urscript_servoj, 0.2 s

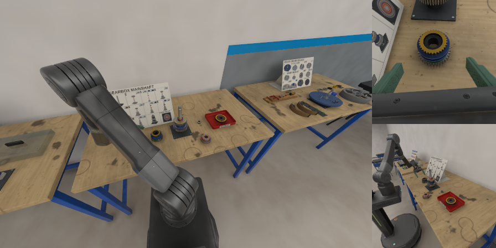R joints -49 50 98 -44 68 150, 470 181 81, 25 -71 -66, -94 -33 0, 107. Torso joints 483. Camera -88 -10 688, 70 -10 -70, -14 -99 0
servoj([-0.8561, 0.8758, 1.7048, -0.7754, 1.1950, 2.6225])
rq_move(7)
set_torso([0.483])

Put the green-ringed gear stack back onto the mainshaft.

servoj([-0.8234, 0.8970, 1.7286, -0.8120, 1.1517, 2.6444])
